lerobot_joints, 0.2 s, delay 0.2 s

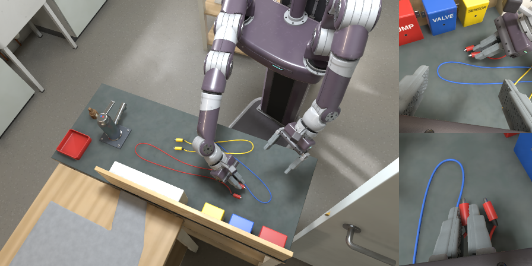R joints -27 96 -15 45 52 50 76, 546 206 48, -7 65 -76, 99 12 1, 12. L joints 29 -2 52 111 116 30 26, 433 278 201, 64 -16 -75, -25 -97 0, 94. Torso joints 807. Base. Camera 828 395 1163, -28 -36 -89, -66 75 -9
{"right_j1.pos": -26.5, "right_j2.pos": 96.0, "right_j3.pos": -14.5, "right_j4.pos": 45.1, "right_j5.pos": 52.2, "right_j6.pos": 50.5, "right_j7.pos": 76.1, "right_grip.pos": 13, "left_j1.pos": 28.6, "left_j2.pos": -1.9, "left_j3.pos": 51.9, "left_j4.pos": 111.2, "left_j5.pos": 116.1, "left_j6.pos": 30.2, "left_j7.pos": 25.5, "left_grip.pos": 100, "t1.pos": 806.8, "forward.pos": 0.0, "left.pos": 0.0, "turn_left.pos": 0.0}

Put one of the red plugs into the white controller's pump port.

{"right_j1.pos": -23.9, "right_j2.pos": 85.9, "right_j3.pos": -11.8, "right_j4.pos": 61.5, "right_j5.pos": 61.3, "right_j6.pos": 41.7, "right_j7.pos": 69.1, "right_grip.pos": 0, "left_j1.pos": 28.6, "left_j2.pos": -2.0, "left_j3.pos": 52.0, "left_j4.pos": 111.2, "left_j5.pos": 116.2, "left_j6.pos": 30.1, "left_j7.pos": 25.5, "left_grip.pos": 100, "t1.pos": 806.9, "forward.pos": 0.0, "left.pos": 0.1, "turn_left.pos": 0.0}
